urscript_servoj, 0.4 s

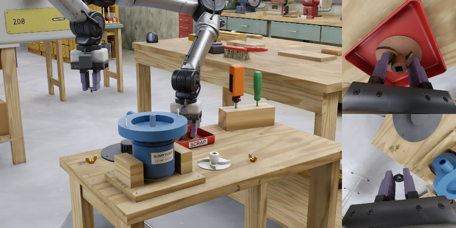R joints 111 -5 -123 119 94 -51 -24, 310 62 232, 0 0 -100, 64 77 0, 19. L joints 61 73 -111 117 54 -53 12, 310 384 33, 1 0 -100, -72 -69 0, 42. Torso joints 396. Base. Camera 1582 -454 526, -82 50 -27, 53 85 -2
servoj([1.9332, -0.0808, -2.1428, 2.0795, 1.6341, -0.8841, -0.4119]) # right
rq_move(202) # right
servoj([1.0652, 1.2673, -1.9409, 2.0393, 0.9423, -0.9215, 0.2169]) # left
rq_move(140) # left
set_torso([0.396])
set_base([0.000, 0.000, 0.0000])

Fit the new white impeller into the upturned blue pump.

rq_move(255) # right
servoj([1.1057, 1.3095, -1.9131, 2.0979, 0.9854, -0.9796, 0.1987]) # left
